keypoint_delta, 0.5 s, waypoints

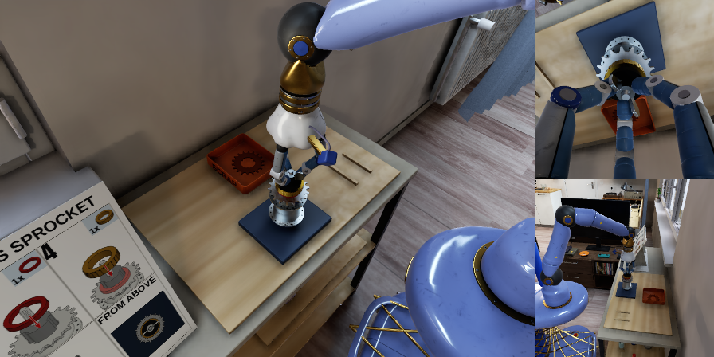R 52 466 429, -1 100 -1, -100 -1 8, 16, tips 0 -15 147, 15 9 146, -13 8 146. Camera 635, 2 75 66, 100 -2 0

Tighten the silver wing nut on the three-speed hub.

R500499499471501483526501516t500511495i490495495m511494495
